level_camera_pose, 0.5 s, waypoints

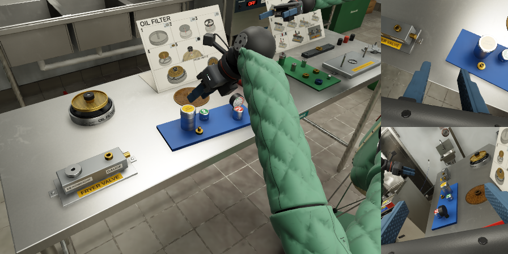R 339 377 1190, -79 7 -61, -56 31 77, 110. L 24 412 641, -55 78 31, 69 21 69, 40. Base. Camera 657, 0 63 78, 100 -1 0
R585594547421507439444531577110 L506603410445578531569521569040 B500500500

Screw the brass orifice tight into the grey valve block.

R585594548421507439444531577110 L509622437484599506556504582040
